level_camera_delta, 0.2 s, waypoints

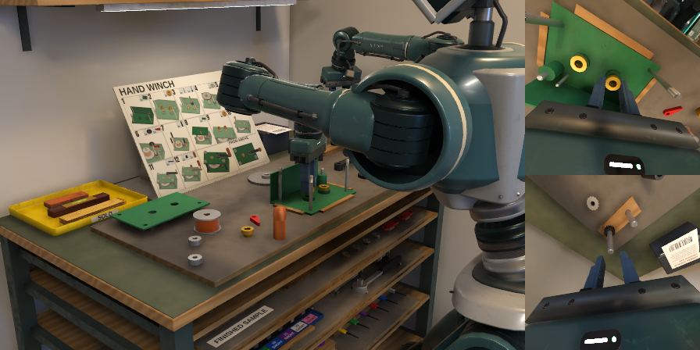R 224 339 1683, -7 97 23, -94 1 -34, 28. L 105 440 1242, 1 100 -1, -43 0 -90, 24. Base. Camera 490, 0 32 95, 100 0 0

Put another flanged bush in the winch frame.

R500500499500499500500 L501502498506500512476 B499500500
